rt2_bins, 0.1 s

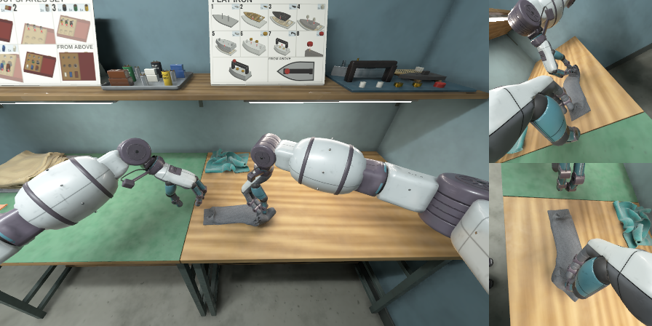R 670 -68 844, -34 -39 -85, 56 64 -52, 0, tips 22 51 151, 30 70 154, 6 66 152. L 680 207 879, 1 -3 -100, -15 99 -3, 44, tips 21 -26 153, 30 -91 155, 6 -90 155. Base. Head 0 37. Camera 224 0 1402, 80 0 -60, 0 -100 0

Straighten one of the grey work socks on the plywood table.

0 130 131 128 121 136 131 255 128 130 128 128 128 128 128 128 128 128 128 128 128 128 128 159 128 128 128 128 128 128 128 128 128 128 128 128 128 128
